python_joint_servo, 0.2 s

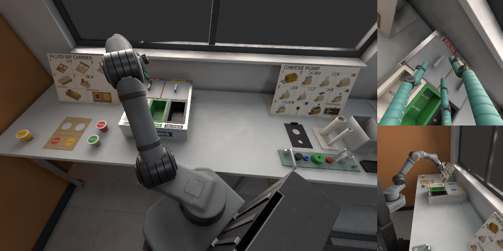R joints -23 43 34 75 -34 49 117, 717 -200 218, 39 -40 -83, 57 -61 56, 66. Torso joints 733. Base. Head -42 52. Camera -4 118 741, 46 -41 -79, -67 -74 0
arm.servo_j([-0.399, 0.743, 0.599, 1.311, -0.601, 0.847, 2.045])
arm.gripper.move(0.066)
torso.move(0.733)
base.move(0.000, 0.000, 0.000)
head.move(-0.734, 0.903)

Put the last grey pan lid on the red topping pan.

arm.servo_j([-0.474, 0.783, 0.484, 1.401, -0.636, 0.906, 2.065])
arm.gripper.move(0.106)
head.move(-0.736, 0.904)
